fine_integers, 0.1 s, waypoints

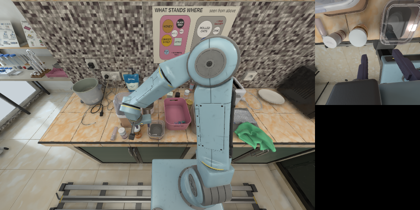R 321 294 1027, 6 0 -100, 16 -99 1, 53. Base. Head 0 49. Camera 18 184 1557, 66 0 -75, 0 -100 0
32137,29419,102743,31256,2447,1009,5300,0,0,0,-4,8492

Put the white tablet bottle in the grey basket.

32272,35509,102044,31048,4904,605,5300,-1,-49,1,-58,8480
